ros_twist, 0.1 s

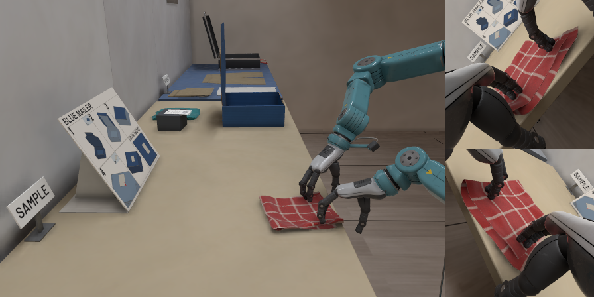R 509 -91 17, 0 1 -100, 88 48 0, 76, tips 15 1 124, 21 92 126, 4 92 125. L 487 49 7, 23 0 -97, -95 20 -23, 76, tips 15 -1 125, 21 -92 125, 4 -91 126. Base. Camera 723 889 503, 6 -94 -34, -100 -6 -2

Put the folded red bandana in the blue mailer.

right_twist: {linear: {x: -0.030, y: 0.007, z: -0.016}, angular: {x: 0.01, y: -0.51, z: -0.11}}
right_gripper: {position: 0.075}
right_thumb: {thumb_x: 0.000, thumb_y: 0.000, thumb_z: 0.000}
right_index: {index_x: 0.000, index_y: 0.000, index_z: 0.000}
right_middle: {middle_x: 0.000, middle_y: 0.000, middle_z: 0.000}
left_twist: {linear: {x: -0.010, y: 0.011, z: -0.019}, angular: {x: 0.02, y: -0.34, z: -0.11}}
left_gripper: {position: 0.076}
left_thumb: {thumb_x: 0.000, thumb_y: 0.000, thumb_z: 0.000}
left_index: {index_x: 0.000, index_y: 0.000, index_z: 0.000}
left_middle: {middle_x: 0.000, middle_y: -0.013, middle_z: -0.004}
cmd_vel: {linear: {x: 0.000, y: 0.000}, angular: {z: 0.00}}
